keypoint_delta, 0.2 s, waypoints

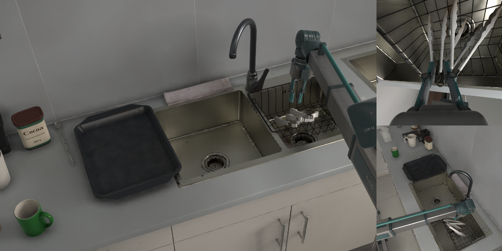R 335 1180 1415, -17 93 -33, 98 20 6, 18. Camera 1398, -4 67 74, 100 6 0

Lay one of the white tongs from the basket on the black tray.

R530514519497498497497498496
